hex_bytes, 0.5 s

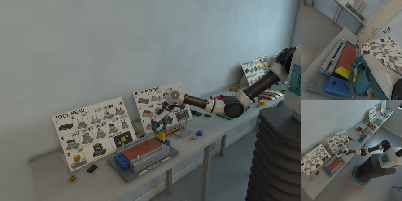R 21 553 962, -7 100 -7, -86 -9 -51, 1, tips 19 33 107, 21 53 109, 6 45 63, -10 43 56, -22 41 51. Base. Camera 664, -1 35 94, 100 4 0

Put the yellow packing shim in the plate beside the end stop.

81A81280B800800800FF2800800800800800800800800800800800800800800800800800800
